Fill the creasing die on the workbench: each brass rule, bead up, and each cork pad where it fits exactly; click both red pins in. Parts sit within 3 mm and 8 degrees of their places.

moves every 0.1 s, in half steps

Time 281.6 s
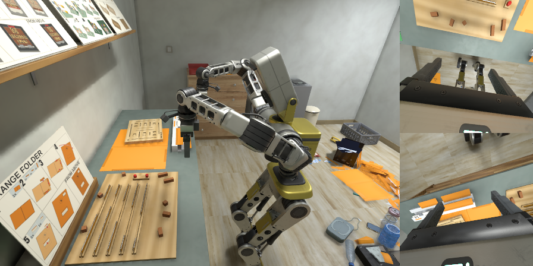C528 R507621543500600500501500400110e568565581 L490616436500600500499500600110e542573387

hold
R500496500 L500494500
R500482500e500482500 L500482500e500482500
R500466500e500464500 L500466500e500464500
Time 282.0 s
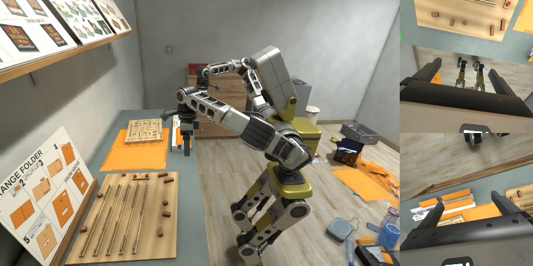C528 R507618543500600500501500400110e569564580 L490614436500600500499500600110e542572387

R500452500e500454500 L500454500e500454500
R500446500e502454499 L500446500e501454502
R500448500e500456497 L500448500e501456502
R500456500e500458500 L500456500e500458500
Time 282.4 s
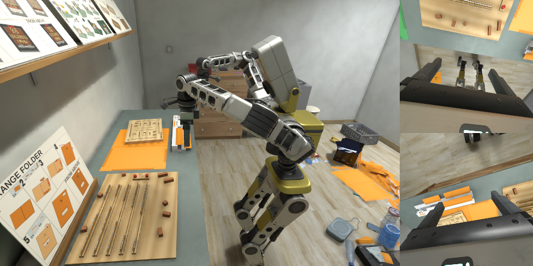C528 R507607543500600500501500400110e569554580 L490603436500600500499500600110e542562388

R500460500e500458500 L500460500e500458500
R500462500e500458500 L500460500e500458500
R500468500e498460501 L501468502e499460498
R500480500e498470504 L501482502e499472496
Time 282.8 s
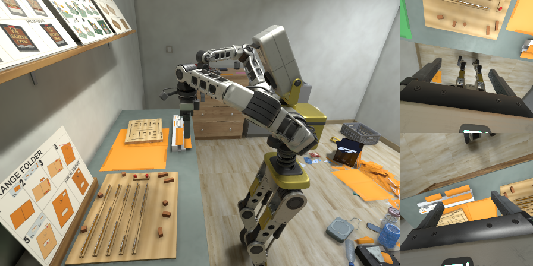C528 R507599543500600500501500400110e569545580 L490595436500600500499500600110e542553387

hold
L499500498
R500500500
hold
hold
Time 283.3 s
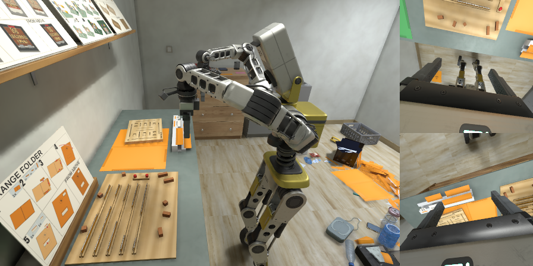C528 R507599543500600500501500400110e568543581 L490595436500600500499500600110e542552387

B500500502
B501500506
B503500513
B505500520
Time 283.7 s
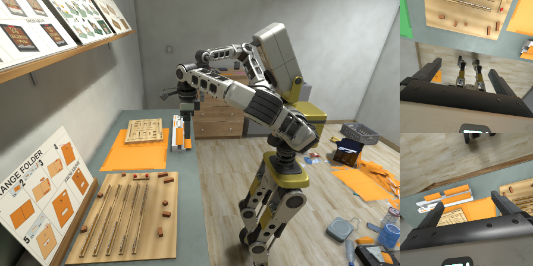C528 R505599541500600500503500400110e566543580 L490595434500600500497500600110e543551386

L499500498 B506500526
R499500498 B507500532
B509500539
B510501545
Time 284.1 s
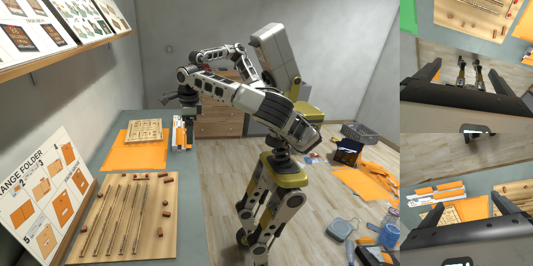C528 R498599533500600500510500401110e553543576 L491595425500600500489500599110e548551380

B511501550
R499500498 L500500497 B512501555
B513500561
B514501565
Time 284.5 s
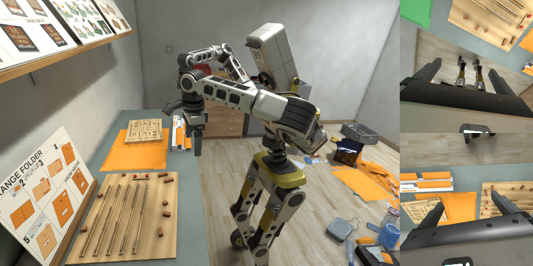C528 R483599512500600500528500404110e533543565 L497595404500600500472500596110e560551372

B516501569
B517501573
R500500497 B517501577
L502500499 B517501579
